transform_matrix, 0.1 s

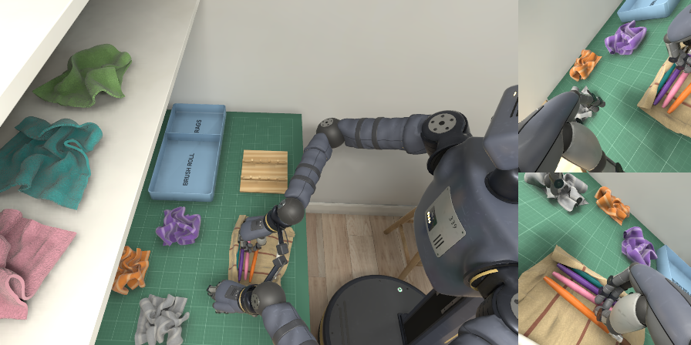R 555 -83 815, 0 0 -100, 100 -2 0, 0, tips 15 39 123, 23 55 125, 6 54 125, -10 41 60, -21 40 55. L 592 109 875, 0 0 -100, -91 42 0, 96, tips 15 12 123, 24 -106 124, 7 -106 125, -10 -40 66, -21 -39 60. Base. Camera 513 447 1840, 3 -63 -78, -100 -4 0
right matrix: 0.021 1.000 0.001 0.555 1.000 -0.021 -0.005 -0.083 -0.005 0.001 -1.000 0.815; gripper: 0.000; thumb: 0.015 0.039 0.123; index: 0.023 0.055 0.125; middle: 0.006 0.054 0.125; ring: -0.010 0.041 0.060; little: -0.021 0.040 0.055
left matrix: -0.421 -0.907 -0.002 0.592 -0.907 0.421 0.000 0.109 0.001 0.002 -1.000 0.875; gripper: 0.096; thumb: 0.015 0.012 0.123; index: 0.024 -0.106 0.124; middle: 0.007 -0.106 0.125; ring: -0.010 -0.040 0.066; little: -0.021 -0.039 0.060
base: 0.000 0.000 0.000

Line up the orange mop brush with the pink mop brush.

right matrix: 0.024 1.000 0.002 0.555 1.000 -0.024 -0.003 -0.083 -0.003 0.002 -1.000 0.815; gripper: 0.006; thumb: 0.015 0.037 0.124; index: 0.024 0.057 0.125; middle: 0.007 0.057 0.125; ring: -0.010 0.041 0.063; little: -0.022 0.040 0.057
left index: 0.024 -0.105 0.124; middle: 0.007 -0.106 0.126; little: -0.021 -0.039 0.059
